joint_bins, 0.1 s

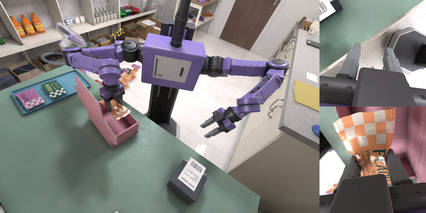R joints 78 69 119 128 -30 -136 61, 385 -248 931, 0 0 -100, 76 -64 0, 51. L joints 151 71 34 123 -35 -67 -21, 441 201 934, 14 -52 -84, -96 -27 0, 44. Torso joints 635. Base. Camera 851 -50 1502, -67 3 -74, -11 98 14

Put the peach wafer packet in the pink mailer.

123 127 129 126 121 131 123 137 128 128 128 128 128 128 128 119 128 128 128 128
